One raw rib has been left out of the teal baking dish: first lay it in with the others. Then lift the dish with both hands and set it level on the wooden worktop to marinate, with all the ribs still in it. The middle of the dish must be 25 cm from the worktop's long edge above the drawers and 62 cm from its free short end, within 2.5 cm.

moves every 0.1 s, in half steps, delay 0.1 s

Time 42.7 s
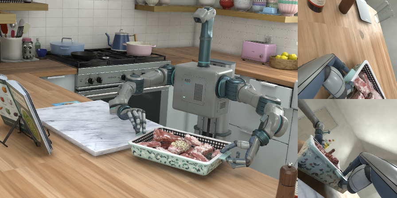C514 R500633651526562426538423448004t518525625i522552620m507537604r488574620l472576608e488616783 L570637607403521509490426567011t514473619i521440622m504454614r490464604l484471565e633614706

R503504508 L504504507
R503500508 L504502507
R501498510 L503498508
R501496510 L503494508497498497500
R503494511 L503492508
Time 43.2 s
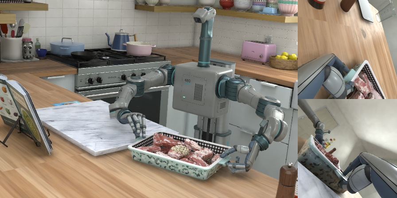C514 R500636651526563427538424448004t518525625i522552620m507537604r488574620l472576608e489617782 L570641607403521509490426567011t514473619i521440622m504454614r490464604l484471565e634615707

R501494510 L503494508
R501494510503500503500
R501496507 L501492507m501503500r500502496
R501498507 Lm501505499r500503495
Lm500508498r500504494
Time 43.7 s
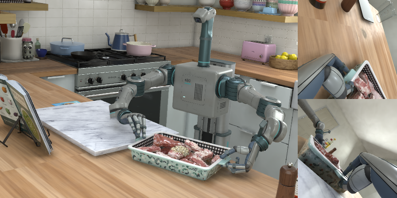C514 R500637651525563427539424448004t518526625i522553621m507537604r488574620l472576608e489618782 L570641607403521508490426567011t514473619i521440622m505453616r490463604l484471565e634615707

L501492504m500510495r500506492
Lm501512493r501508490
Lm499512490r502510489
hold
hold
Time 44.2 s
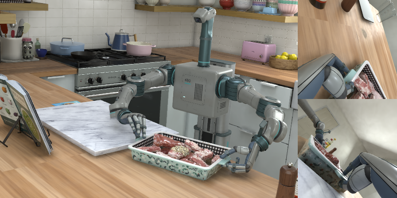C514 R500637651525563427539424448004t518526625i522553621m507538604r488574620l472576608e489618782 L571641607403522508489426567010t514474620i521442622m505456616r490465601l484471565e634615707

Lm500500498r500501500
Li500510497m500500497r500501501
Lm499499498
Li499512496m499503496r500503499
L500490503499500499500m500506495r501505496
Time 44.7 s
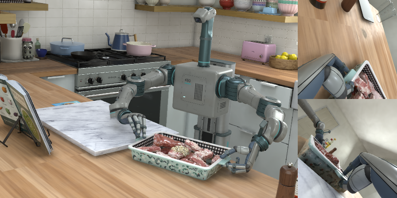C514 R500637652525563427539424448004t518526625i522553621m507538604r488574620l472576608e489618782 L571641607403522508490426567011t514473619i522441622m504453615r490464604l484471565e634615707

Lt495503500i500501500m499499502r500499503
Lt494513501i501493501m500494505r500496505
Li502493501m500493506r499494506
Lt496511501i502493501m501491506r499492506
L499504501500500500500t496515501i503493500m502495503r499493505
